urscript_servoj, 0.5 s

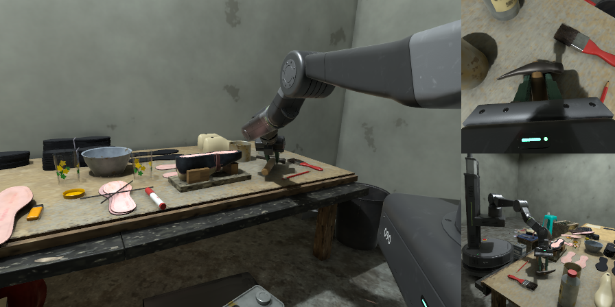R joints 58 98 12 -34 45 55, 402 -811 34, -9 -60 -80, -100 8 6, 28. Torso joints 207. Camera 289 277 319, 26 -94 -24, -96 -27 3
servoj([1.0087, 1.7174, 0.2120, -0.5968, 0.7862, 0.9573])
rq_move(189)
set_torso([0.207])

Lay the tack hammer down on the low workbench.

servoj([1.0059, 1.7726, 0.1320, -0.5962, 0.8147, 0.9454])
rq_move(132)
